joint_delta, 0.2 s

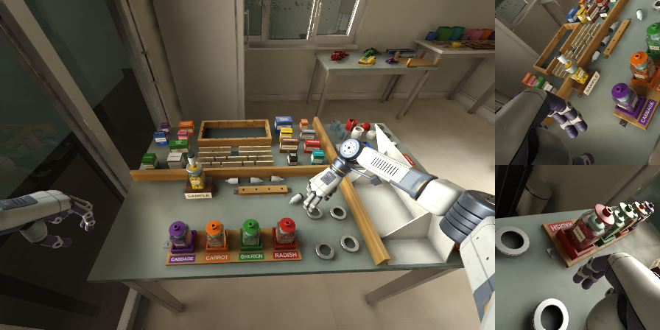R joints 59 44 -74 65 110 -84 -107, 526 -279 79, 0 1 -100, -48 88 1, 72, tips 15 3 124, 24 90 125, 6 90 126, -10 40 66, -22 39 59. L joints 69 115 -72 141 97 -46 -4, 331 349 302, 0 0 -100, -87 50 0, 26, tips 15 -26 124, 23 -67 125, 6 -67 125, -10 -40 66, -21 -39 60. Torso joints 866. Base. Camera 131 -3 699, 70 -3 -72, -4 -100 0

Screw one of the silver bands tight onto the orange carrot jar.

R502497497496493495492500t500500500i500500500m500500500r500500500l500500500 L500500500500500500500501t501500499i500500500m500500500r500500500l500500500 B500500500
